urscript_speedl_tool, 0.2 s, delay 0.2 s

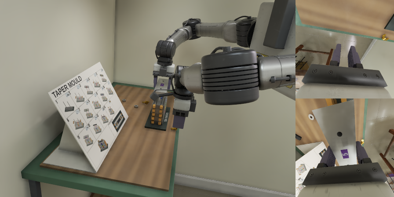R 100 359 1050, 1 100 1, 99 0 -17, 56. L 144 390 737, -2 100 0, 18 0 98, 23. Base. Camera 542, 3 38 92, 100 -8 0

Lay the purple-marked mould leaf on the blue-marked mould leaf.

speedl(in_tool([0.000, 0.001, 0.053, 0.00, 0.00, 0.00]), a=5) # right
rq_move(139) # right
speedl(in_tool([0.000, 0.000, 0.000, 0.00, 0.00, 0.00]), a=5) # left
rq_move(193) # left
set_base([0.000, 0.000, 0.00])
